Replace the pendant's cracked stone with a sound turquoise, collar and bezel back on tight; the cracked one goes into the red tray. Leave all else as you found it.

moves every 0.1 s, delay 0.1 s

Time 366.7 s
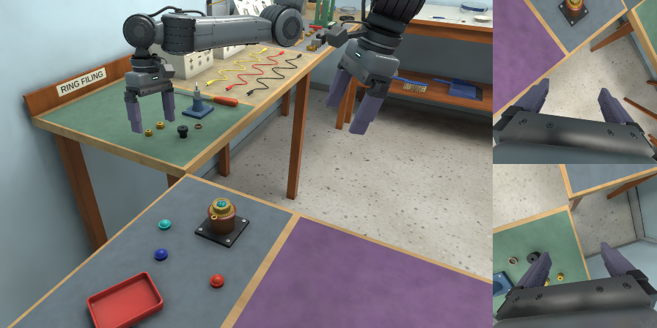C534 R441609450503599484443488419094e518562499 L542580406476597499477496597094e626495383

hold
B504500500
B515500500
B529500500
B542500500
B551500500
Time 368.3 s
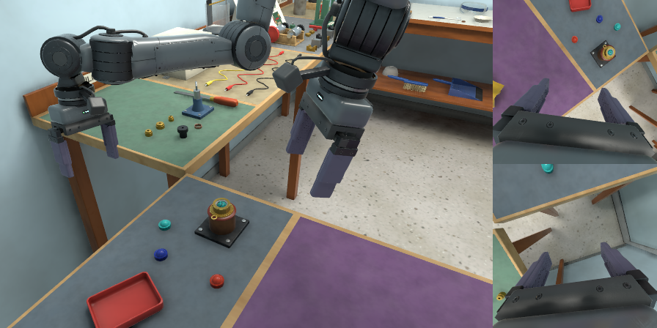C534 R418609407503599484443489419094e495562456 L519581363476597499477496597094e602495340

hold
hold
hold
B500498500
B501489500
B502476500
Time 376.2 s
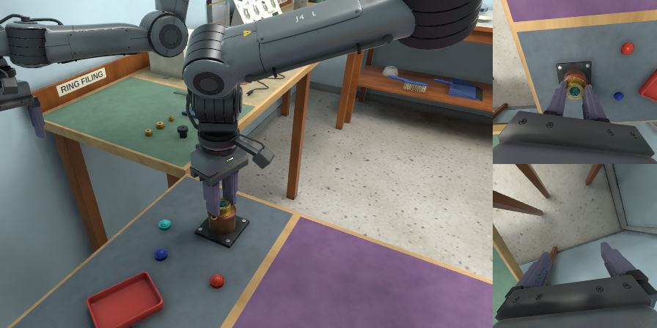C534 R369609428503599484443488419094e447562477 L485617384500600500439500421032e552522370

L500500500501449500500e500500500
L500500500500449500500e500498499
L500500500500450500500e500499500
L500500500500450500500e501501500
L500500500500449500500e501501500
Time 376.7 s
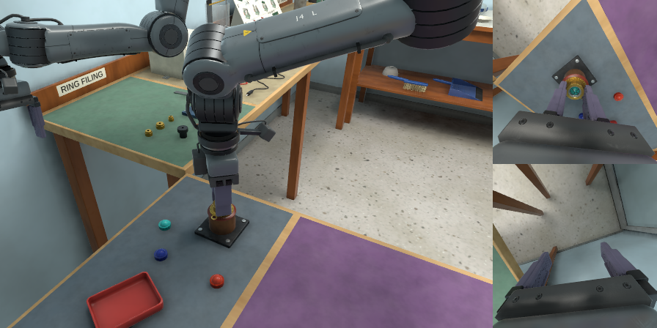C534 R369609428503599484443488419094e447562477 L485617384500600500531500405032e552522370

L500500500500449500500
L500500500500461500500
L500500500500482500500
L500500500500495500500
hold
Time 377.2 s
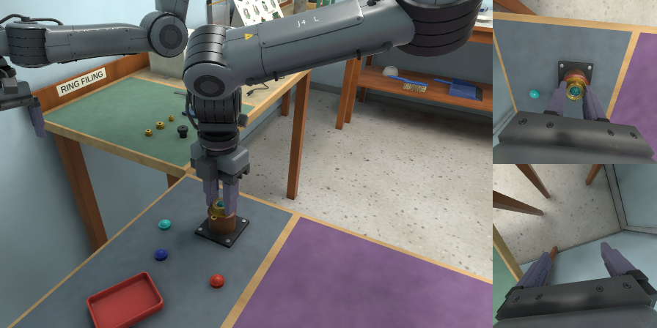C534 R369609428503599484443488419094e447562477 L485617384500600500582500443032e553525372

hold
L500500500500501500510
L500500500500501500509
hold
hold
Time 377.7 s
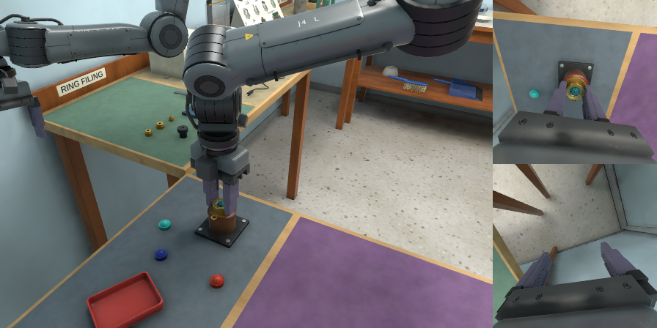C534 R369609428503599484443488419094e447562477 L485617384500600500582500443032e553525372

hold
hold
L500500500500512500500
L500500500500534500500e496489495
L499500499500549500500
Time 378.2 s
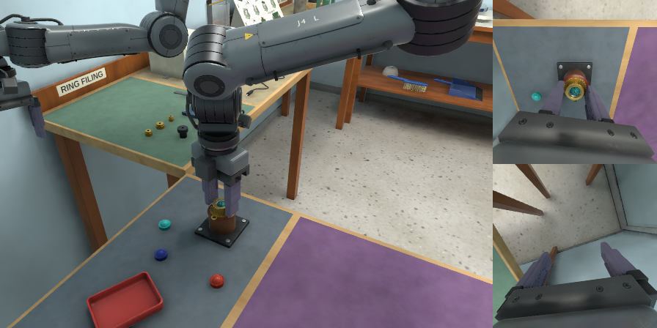C534 R369609428503599484443488419094e447562477 L485617384500600500578500437041e553524371

L500500499500553500500
L500500501500553500500
L500500501500554500500e493484495
L500500500500554500500
L500500499500554500500
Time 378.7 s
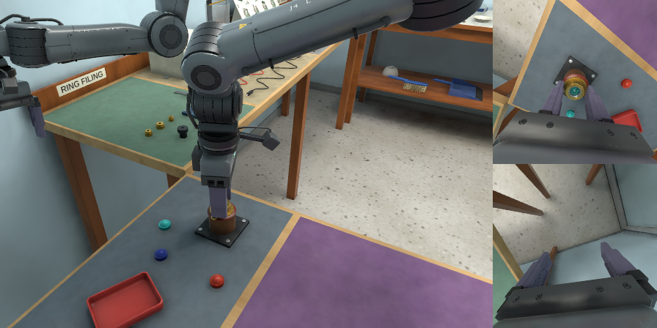C534 R369609428503599484443488419094e447562477 L485617384500600500480500402041e549516368

L500500500500554500500e491484497
L500500500500553500500
L500500500500553500500
L500500500500554500500e488482499
L500500500500554500500
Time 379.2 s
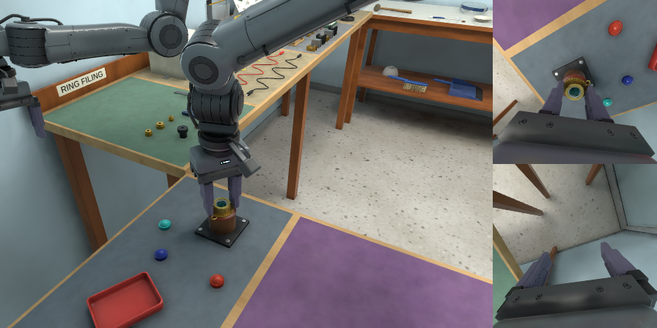C534 R369609428503599484443488419094e447562477 L485617384500600500409500458041e545508367

L500500500500553500500
L500500501500553500500
L500500500500554500500e494492501
L500500499500554500500e499499500
L500500500500554500500e501504500
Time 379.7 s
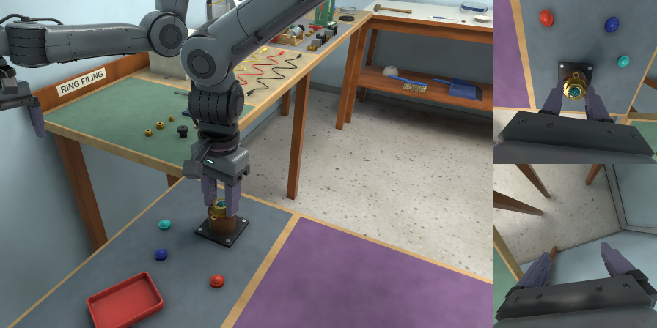C534 R369609428503599484443488419094e447561477 L485617384500600500424500565041e539500367

L500500500500553500500
L500500500500553500500e499497500
L499499500500554500500e501502500
L500500500500554500500e501502500
L500500500500554500500e500499500
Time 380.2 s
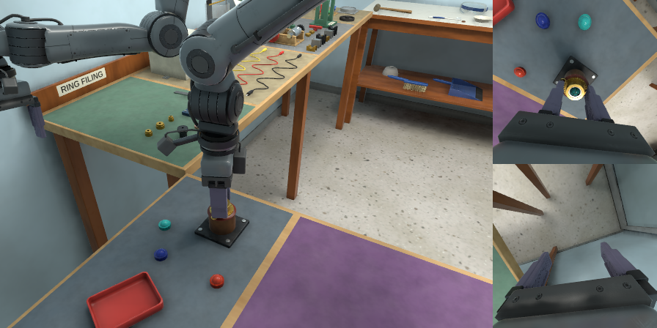C534 R369609428503599484443488419094e447562477 L485617384500600500517500599041e539500367

L500501500500554500500e500500500
L500500500500554500500e500502500
L500500500500554500500
L500500500500553500500e492489502
L500500500500553500500
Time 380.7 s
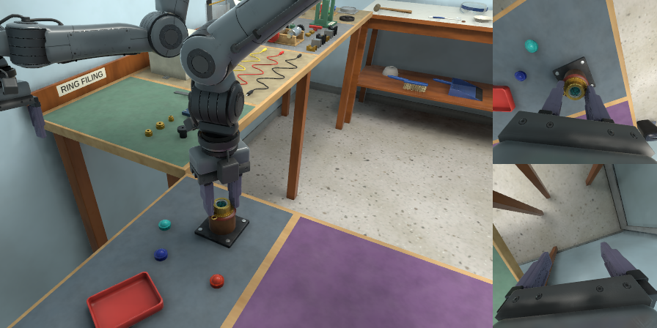C534 R369609428503599484443488419094e447562477 L485617384500600500594500535041e538498367

L501500500500541500500
L500500500500520500500
hold
hold
L500500500500499500480
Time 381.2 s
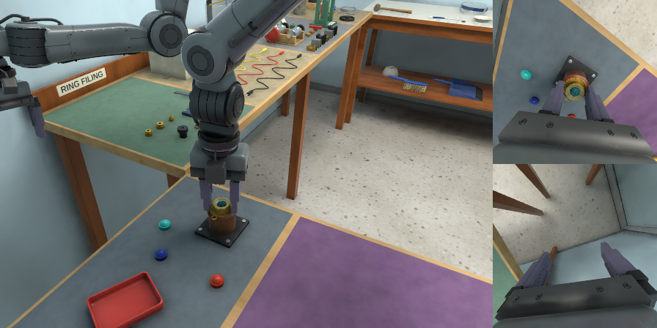C534 R369609428503599484443488419094e447561477 L485617384500600500599500488041e535494368

hold
hold
hold
hold
hold
L500499500500497500500
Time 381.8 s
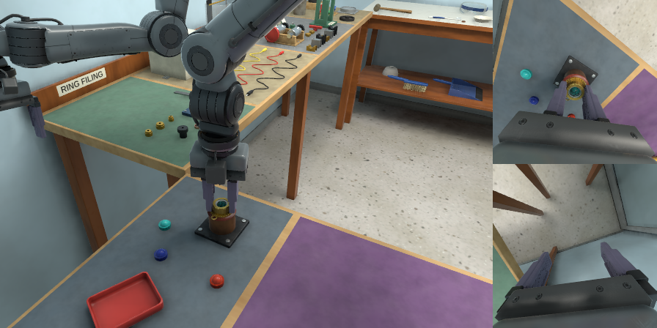C534 R369609428503599484443488419094e447561477 L485617384500600500599500488032e535494368

L500499500500477500500
L500499500500456500500
L500499500500448500500
L500499500500447500500
L500499500500447500500
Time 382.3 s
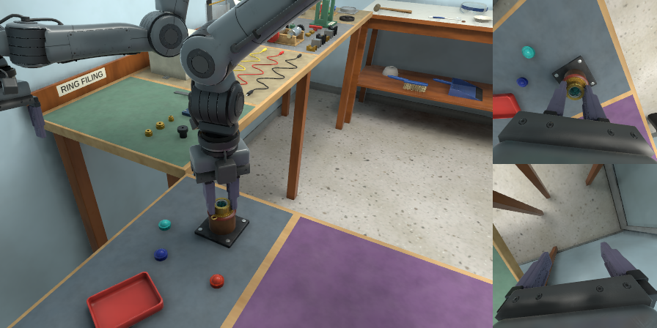C534 R369609428503599484443488419094e447561477 L485617384500600500591500542032e539499367

L499499500500446500500
L499499500500446500500
L499499500500446501500
L499499500500447501500
L499499500500447500500
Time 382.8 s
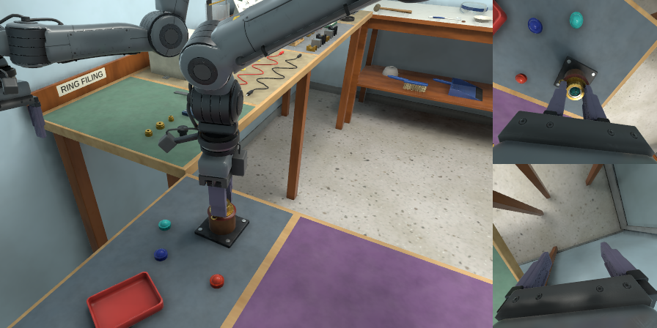C534 R369609428503599484443488419094e447561477 L485617384500600500510500600032e545509367

L499499500500446500500
L499499500500446501500
L499499499500446500500
L499499499500447500500
L499499499500447500500e506511503
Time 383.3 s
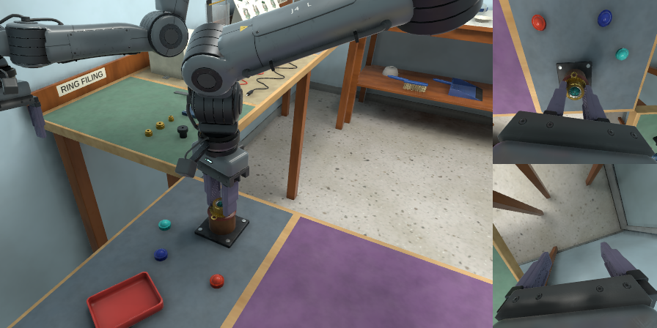C534 R369609428503599484443488419094e447561477 L485617384500600500419500559032e550518369

L500499499500446500500
L500499499499446500500e502503501
L500499499499446500500e500500500
L500499499500446500500e500500500
L500499499500446500500e500498499
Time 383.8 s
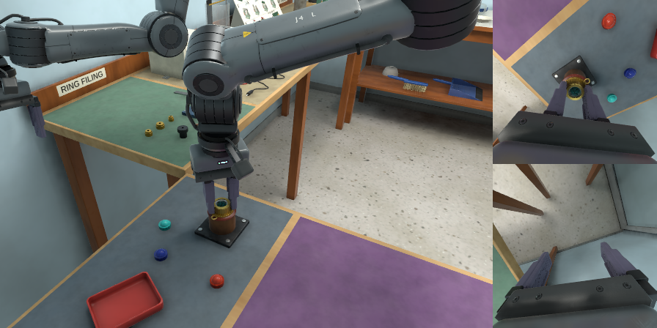C534 R369609428503599484443488419094e447562477 L485617384500600500408500461032e552522371

L500499499500446500500e500499500
L500499499500447500500e500498499
L500499499500447500500e500499499
L500499499500446500500e500499499
L500499500500446500500e501502501
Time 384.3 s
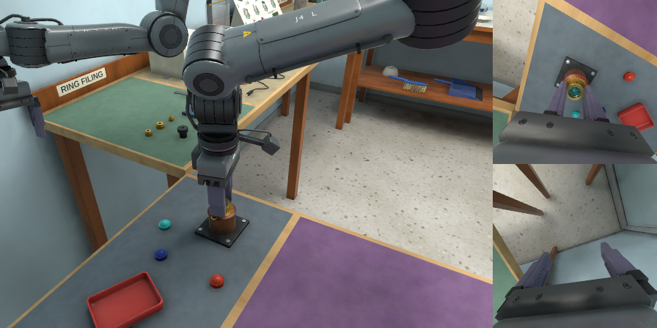C534 R369609428503599484443488419094e447562477 L485617384500600500486500401032e552522370

L500499500500446500500e501502501
L500499500500446500500
L500499500500450500500e503508504
L500499500500469500500
hold
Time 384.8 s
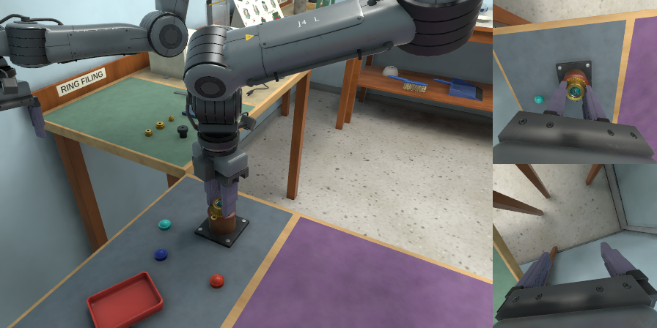C534 R369609428503599484443488419094e447561477 L485617384500600500577500436032e553525372

hold
L500499500500500500500
L500499500500500500510
L500499500500500500509
hold
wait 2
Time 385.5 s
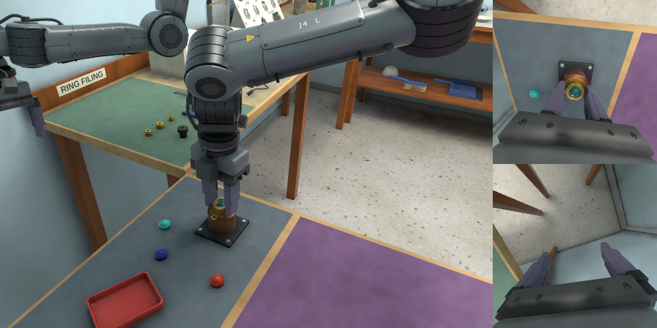C534 R369609428503599484443488419094e447561477 L485617384500600500583500444041e553525372

hold
L501500500500504500500
L500500500500523500500
L500500500500543500500
L500500500500552500500
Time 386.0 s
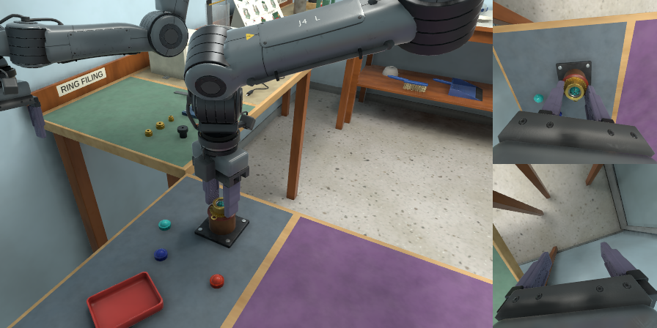C534 R369609428503599484443488419094e447561477 L485617384500600500566500425041e553524371

L500500500500554500500e493485494
L500499500500554500500
L500499500500554500500
L500500500500553500500
L500500500500553500500e490483496
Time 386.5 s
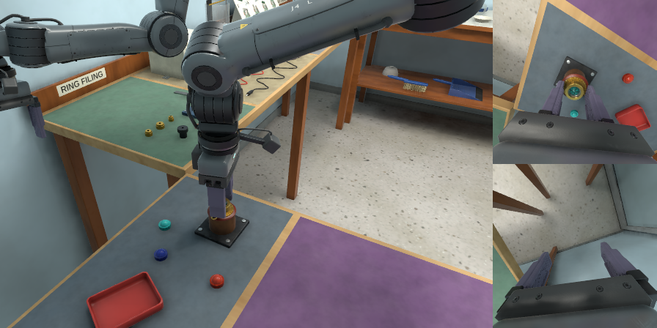C534 R369609428503599484443488419094e447562477 L485617384500600500469500405041e550517368

L499499500500554500500
L500499500500554500500
L500500500500554500500
L500500500500553500500e489482499
L500500500500553500500
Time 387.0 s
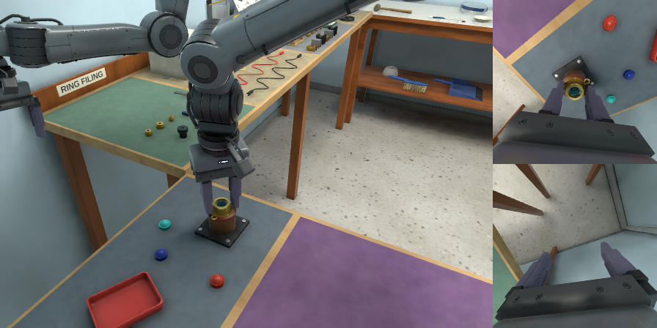C534 R369609428503599484443488419094e447562477 L485617384500600500405500468041e545508367

L500500500500554500500
L501500500500554500500
L500499500500554500500e495489500
L500499500500553500500e499498500
L500500500500553500500e499499500
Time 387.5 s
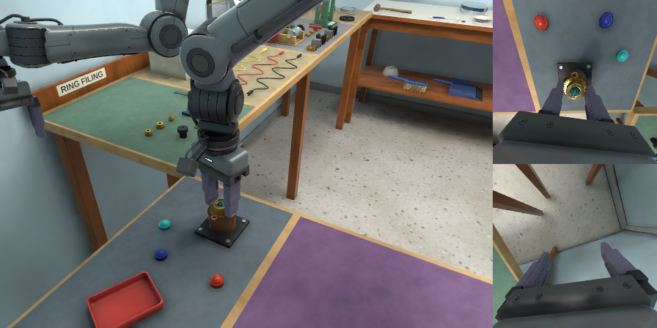C534 R369609428503599484443488419094e447562477 L485616384500600500431500573041e539499367

L500500500500554500500e499498500
L499500500500554500500e500500500
L500500500500553500500e501501500
L500500500500553500500e500500500
L500500500500554500500e499498500
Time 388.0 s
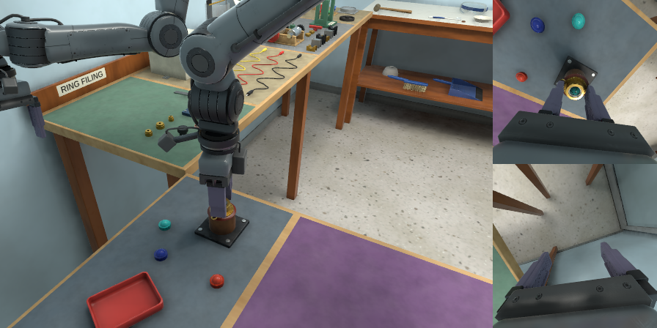C534 R369609428503599484443488419094e447562477 L485616384500600500527500596041e539499367

L500500500500554500500e500502500
L500499500500554500500e503502499
L500500500500554500500e499498500
L500500500500554500500
L500500500500550500500
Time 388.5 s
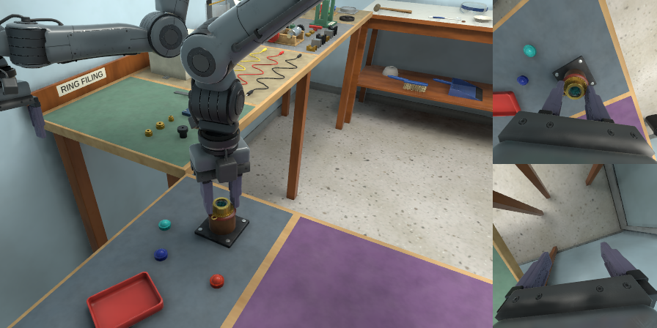C534 R369609428503599484443488419094e447562477 L485617384500600500597500526041e539499367

L500499500500530500500
L500500500500510499500
hold
L500500500
hold
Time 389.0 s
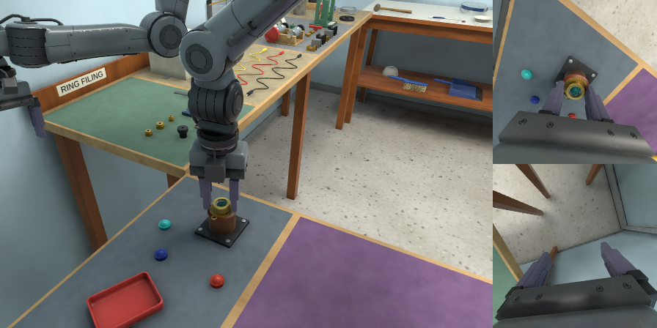C534 R369609428503599484443488419094e447562477 L485616384500600500599500488041e535495368

hold
hold
hold
L501500499
hold
L500500500
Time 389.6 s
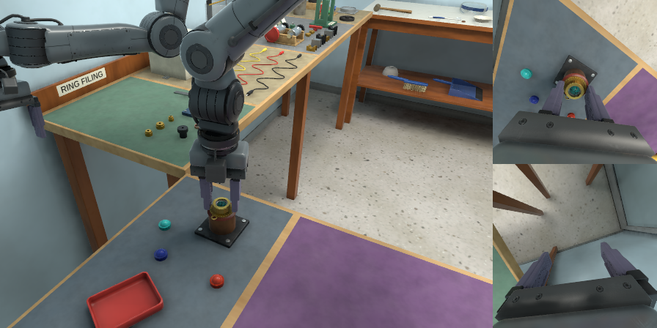C534 R369609428503599484443488419094e447562477 L485616384500600500599500488041e536495368

hold
L500500500500500500480
L500500500
hold
hold
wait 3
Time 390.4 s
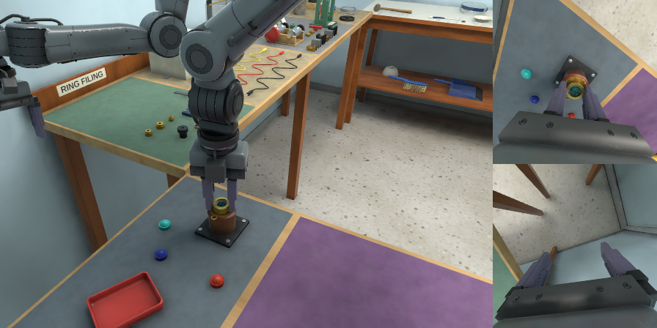C534 R369609428503599484443488419094e447562477 L485616384500600500599500488032e536495368

hold
L501500500500488500500
L501500500500466500500
L500500500500451500500
L500500500500447501500
L500500500500446501500
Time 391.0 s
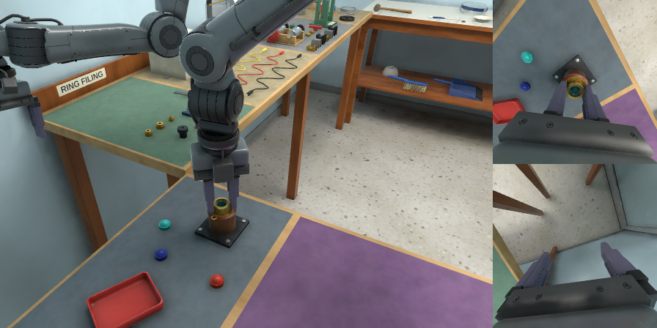C534 R369609428503599484443488419094e447562477 L485616384500600500595500533032e539499367

L500500500500446500500
L500500500500446500500
L500500500500446501500
L500500499500447500500
L500500499500447500500
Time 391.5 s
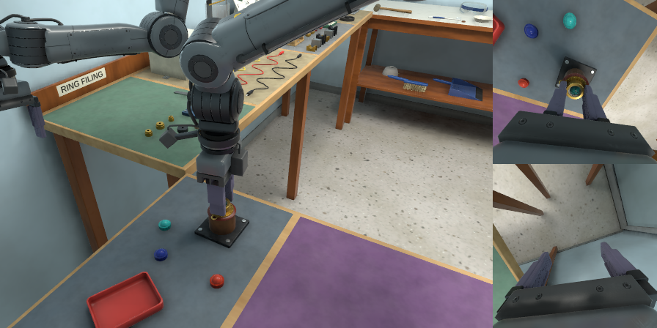C534 R369609428503599484443488419094e447562477 L485616384500600500520500598032e546509367

L500500499500446500500
L500500499500446500500
L500500499500446500500
L500500499500446500500
L500499499500447500500
